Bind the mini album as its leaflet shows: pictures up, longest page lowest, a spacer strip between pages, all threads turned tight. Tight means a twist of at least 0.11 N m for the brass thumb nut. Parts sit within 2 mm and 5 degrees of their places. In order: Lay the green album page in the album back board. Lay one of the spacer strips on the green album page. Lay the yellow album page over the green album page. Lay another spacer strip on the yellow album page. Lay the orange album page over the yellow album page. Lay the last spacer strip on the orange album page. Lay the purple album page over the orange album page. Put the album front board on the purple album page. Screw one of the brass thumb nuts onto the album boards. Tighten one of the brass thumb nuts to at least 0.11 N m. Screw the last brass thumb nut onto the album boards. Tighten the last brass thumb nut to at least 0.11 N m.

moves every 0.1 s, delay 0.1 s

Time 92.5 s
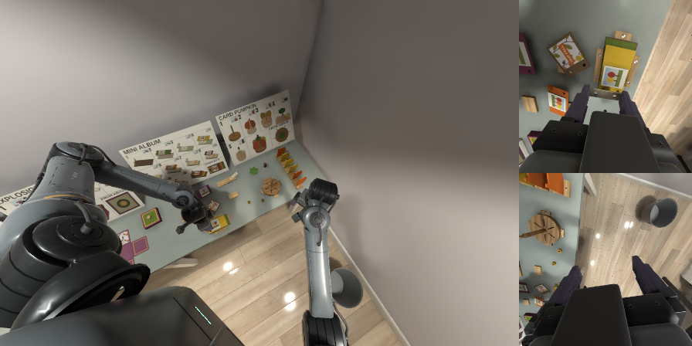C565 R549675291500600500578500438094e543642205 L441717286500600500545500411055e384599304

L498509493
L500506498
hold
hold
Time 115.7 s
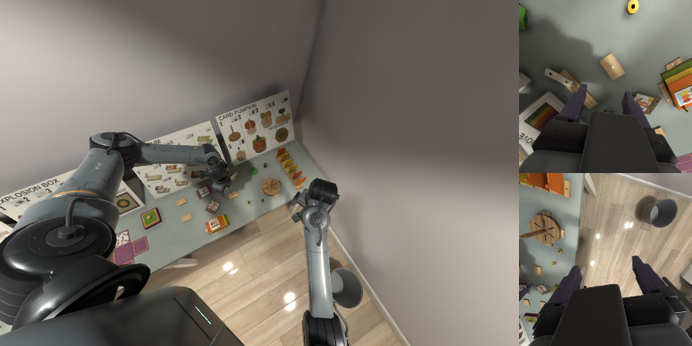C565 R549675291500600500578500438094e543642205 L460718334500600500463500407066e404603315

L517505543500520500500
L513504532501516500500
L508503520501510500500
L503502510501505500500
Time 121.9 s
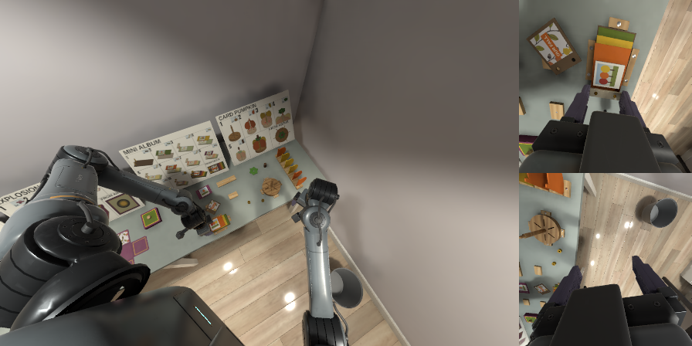C565 R549675291500600500578500438094e543642205 L440723283500600500545500411055e385602303

L501505500
L500504500
L500502500
hold
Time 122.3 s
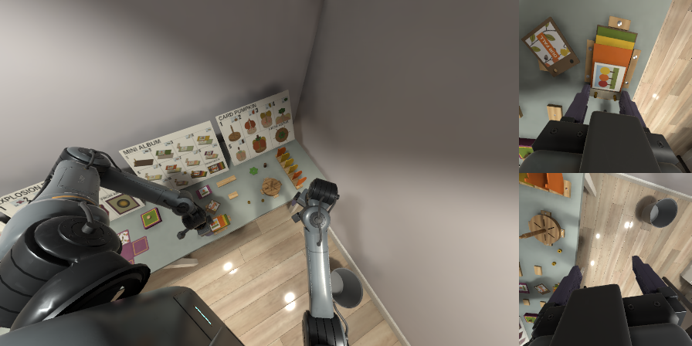C565 R549675291500600500578500438094e543642205 L440725283500600500545500411055e385603302

hold
hold
L500500500500500500511
hold
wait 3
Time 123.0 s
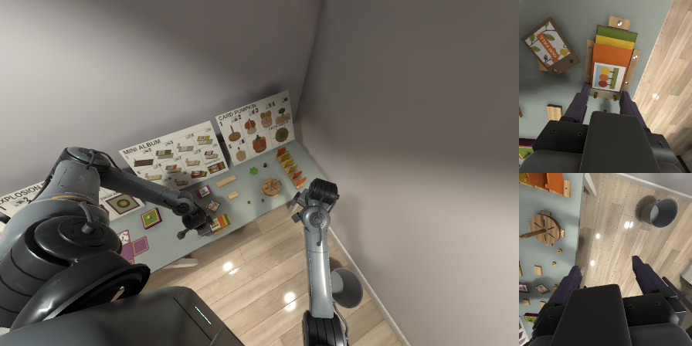C565 R549675291500600500578500438094e543642205 L441725283500600500545500411064e385603302

hold
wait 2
L500491500
L499483503
L494481518500499500500
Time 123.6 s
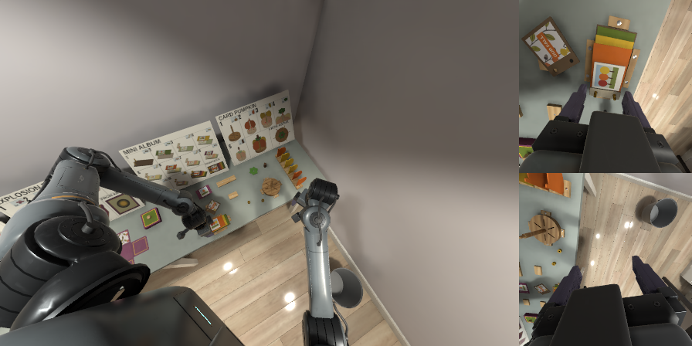C565 R549675291500600500578500438094e543642205 L441723283500600499545499411066e385602302

L489483533500498500500
L484490543500497500500
L483498548500497500500
L483503550500497500500
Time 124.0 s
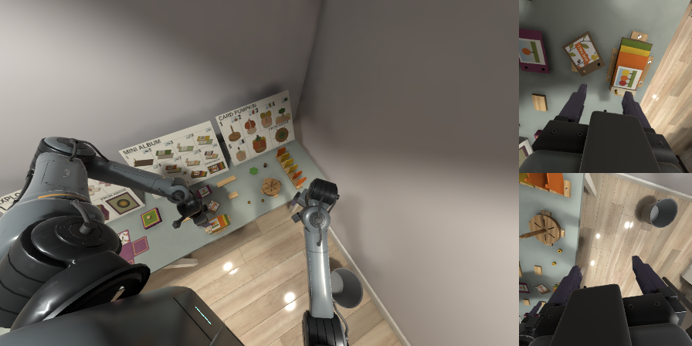C565 R549675291500600500578500438094e543642205 L436716296500600500548500412066e381593304

L482505551500497500500
L483508550500497500500
L484509545500497501500
L489508534
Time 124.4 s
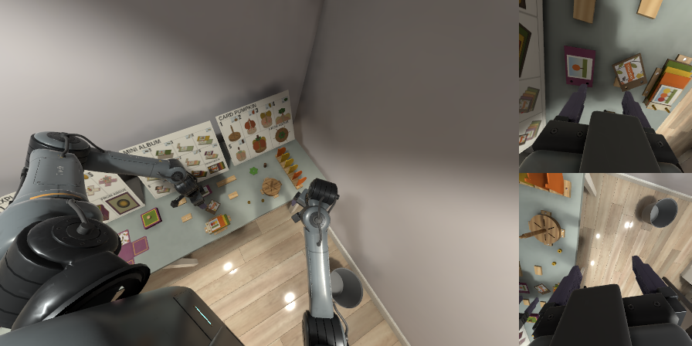C565 R549675291500600500578500438094e543642205 L428719318500600500552500414066e382591305

L492505523501499500500
L496503510
L499501502500499500500
L500500500
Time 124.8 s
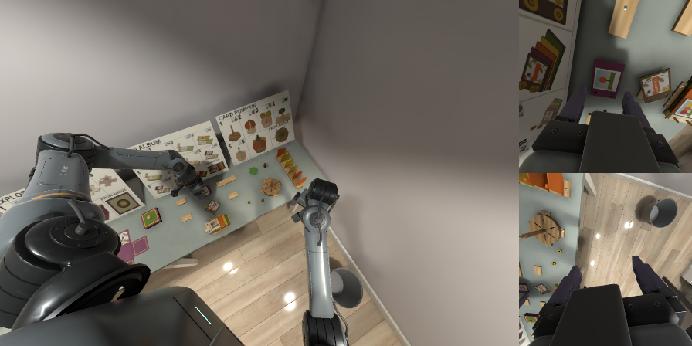C565 R549675291500600500578500438094e543642205 L425721329500600500553500415066e383593306

hold
hold
L498504499
L497508499
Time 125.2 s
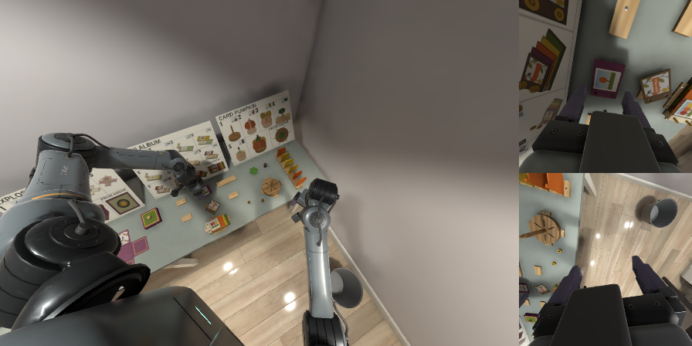C565 R549675291500600500578500438094e543642205 L425721329500600500554500416066e383593306

L497510498
L498510499
L499510500
L500508500e505503503
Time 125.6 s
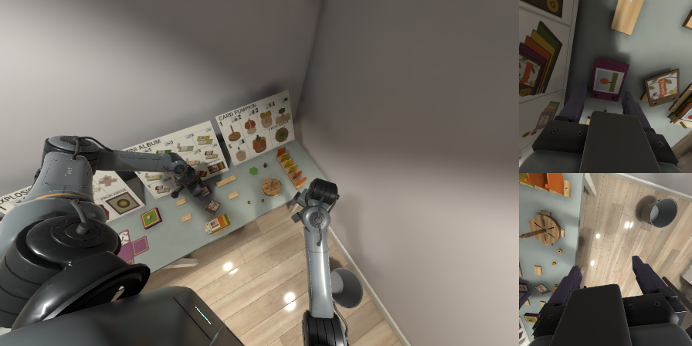C565 R549675291500600500578500438094e543642205 L423726328500600500554500416066e384595306

L500505500e504501503
hold
hold
L500500499500500500478
hold
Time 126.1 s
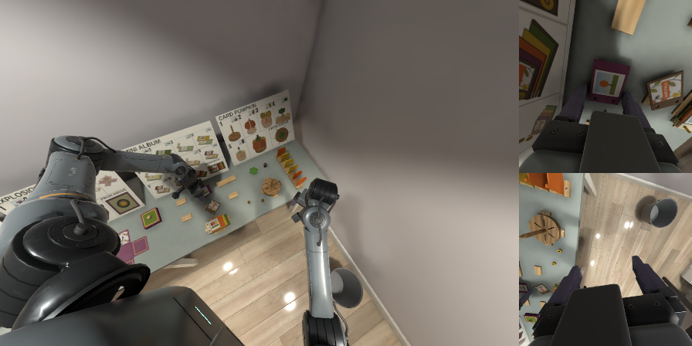C565 R549675291500600500578500438094e543642205 L424727328500600500554500416066e386597307

hold
hold
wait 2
L500499500
L500495500
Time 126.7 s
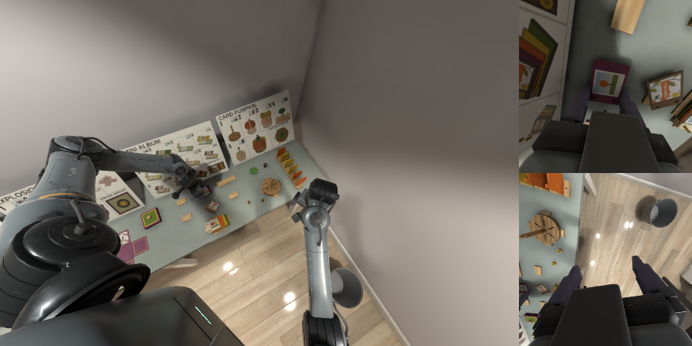C565 R549675291500600500578500438094e543642205 L424727328500600500554500416055e386597307

L500490501
L499488501
L500490500
L500494500
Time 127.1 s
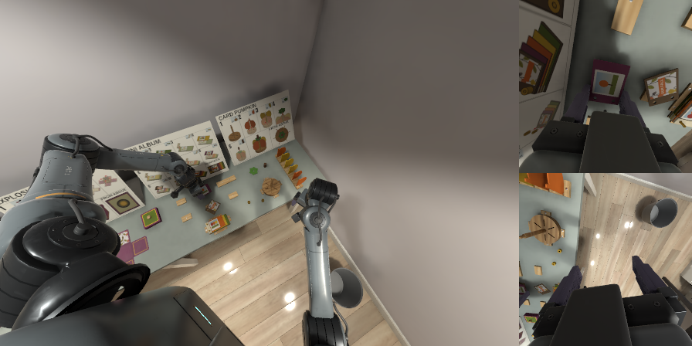C565 R549675291500600500578500438094e543642205 L423724328500600500554500416055e384594307

hold
hold
hold
L503497495
